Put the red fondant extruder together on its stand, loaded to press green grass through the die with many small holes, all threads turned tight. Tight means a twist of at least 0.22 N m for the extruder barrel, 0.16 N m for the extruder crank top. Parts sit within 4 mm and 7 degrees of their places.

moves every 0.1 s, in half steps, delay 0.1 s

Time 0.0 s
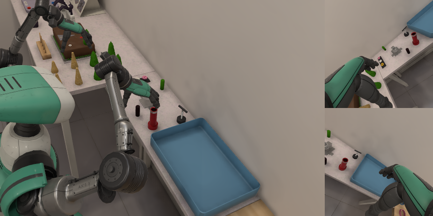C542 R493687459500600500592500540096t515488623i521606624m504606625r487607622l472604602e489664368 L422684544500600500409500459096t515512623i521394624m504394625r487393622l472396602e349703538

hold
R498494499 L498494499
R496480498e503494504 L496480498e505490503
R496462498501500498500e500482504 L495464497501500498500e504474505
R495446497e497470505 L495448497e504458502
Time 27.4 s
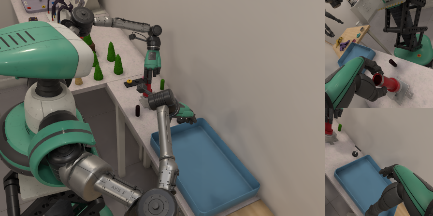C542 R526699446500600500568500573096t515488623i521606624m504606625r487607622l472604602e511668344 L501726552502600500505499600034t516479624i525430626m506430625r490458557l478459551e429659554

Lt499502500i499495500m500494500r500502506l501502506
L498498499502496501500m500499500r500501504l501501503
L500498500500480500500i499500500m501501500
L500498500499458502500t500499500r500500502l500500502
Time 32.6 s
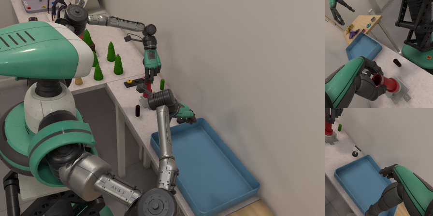C542 R526699446500600500568500573096t515488623i521606624m504606625r487607622l472604602e511668344 L501726552501600500488500599025t518473624i524434625m506434625r490457556l478458551e422658555

L503500499501524503500t499501500i500499500m500498500
L500500500501506503500t499501500i500499500m500498500
Lt499502500i499498500m500497500
Lt498507500i499493500m500494500r499501502l500501501
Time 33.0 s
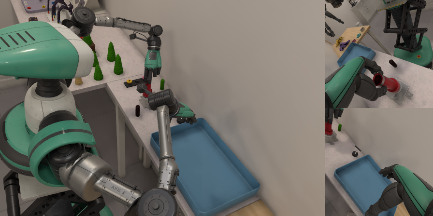C542 R526699446500600500568500573096t515488623i521606624m504606625r487607622l472604602e511668344 L501726552500600500504500600030t517476624i524432626m507431625r491457556l478458551e430659553

Lt499505500r500502506l501502505
Lt499503500i500496500r500501504l500501504
hold
L497498501r500502504l500500502
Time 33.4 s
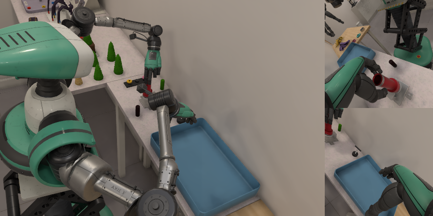C542 R526699446500600500568500573096t515488623i521606624m504606625r487607622l472604602e511668344 L501726552500600500504500600041t515481624i524425626m507426625r490458560l478460555e430659553

hold
hold
Lr500500502l500500502
L500500500500496500500
L500500500500478500500
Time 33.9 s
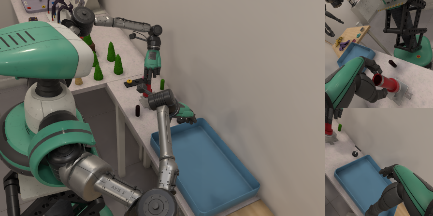C542 R526699446500600500568500573096t515488623i521606624m504606625r487607622l472604602e511668344 L501726552500600500504500600041t515481624i524425626m507426625r490461565l478460558e429659553

L498500499500454500500r500499501l501501501
L498500499502422501500l501501501
L498500499502396501500
L498498499501382498500
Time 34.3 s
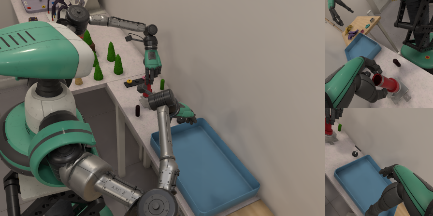C542 R526699446500600500568500573096t515488623i521606624m504606625r487607622l472604602e511668344 L501726552499600501474499597041t515481624i524425626m507426625r491460566l479461559e421658556

L499498497499384497500
L502496496499396497500
L502498496501410498500
L501498498501418498500e463474490
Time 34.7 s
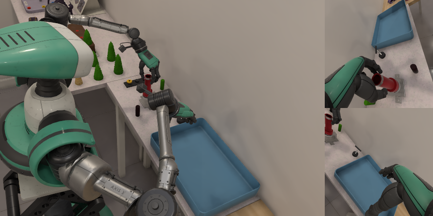C542 R526699446500600500568500573096t515488623i521606624m504606625r487607622l472604602e511668344 L501726552499600500413499549041t515481624i524425626m507426625r491460566l479461559e401658557

L501500498500422500500
L500498500500424500500
L498498499500426500500e511458488
L498500499500422500500e509496500
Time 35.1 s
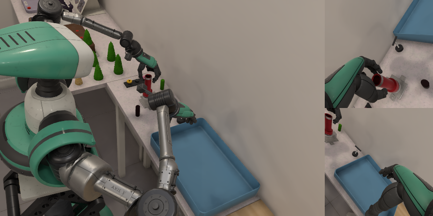C542 R526699446500600500568500573096t515488623i521606624m504606625r487607622l472604602e511668344 L501726552500600500401500490041t515481624i524425626m507426625r491460566l479461559e397649554

L500500500500416500500e518524509
L500500504502406501500e539508507
L502498505502394501500
L504496502502386501500
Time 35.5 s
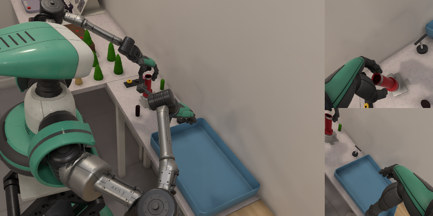C542 R526699446500600500568500573096t515488623i521606624m504606625r487607622l472604602e511668344 L500726552499600500419499441041t515481624i524425626m507426625r491460566l479461559e401651555

L503498499502380501500
L502500501502380501500t500496500i500505500m500504500
L501500503502380501500t500495500i500506500m500505500
L499500502500380500500t500495500i500506500m500505500
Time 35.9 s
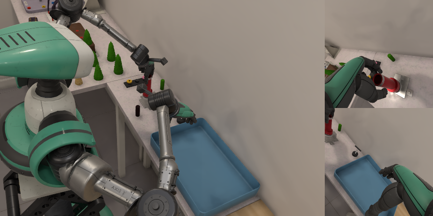C542 R526699446500600500568500573096t515488623i521606624m504606625r487607622l472604602e511668344 L501726552501600500498500400036t515479624i524428626m507428625r491460566l479461559e428642548

L500498500499378502500t500495500i500505500m500505500
L501498498499386502500t500499500i500501500m500502500
L501498498499406502500t501491498i500504499m500503499r500500499l500500499
L501500498499440502500t502482495i499507497m499506497r500500497l500500497
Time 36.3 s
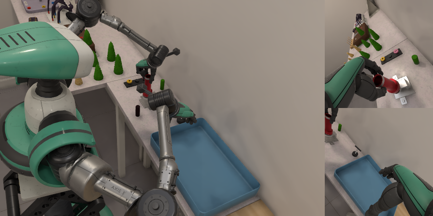C542 R526699446500600500568500573096t515488623i521606624m504606625r487607622l472604602e511668344 L501726552500600500571500429029t515477625i524433626m507433625r491460566l479461559e443645542

L500500500500490500500t503474491i498512496m499510495e504506500
L497500501500538500500t504472490i498513496m499512495r499500497l501499497e481496511
L497498501498580499500t504472490i498515496m500512496r499500497
L497500501497606501500r500500497l501499498
